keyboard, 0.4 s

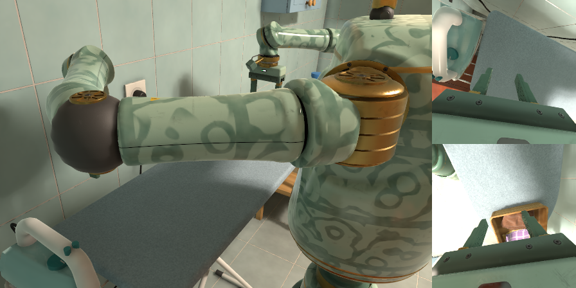R 175 354 1069, 0 100 2, -84 -1 55, 74. L -235 361 618, 0 100 2, 40 -2 92, 50. Base. Camera 1416, 1 44 90, 100 -3 0

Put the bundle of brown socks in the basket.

R> d7 r23 s57 z6
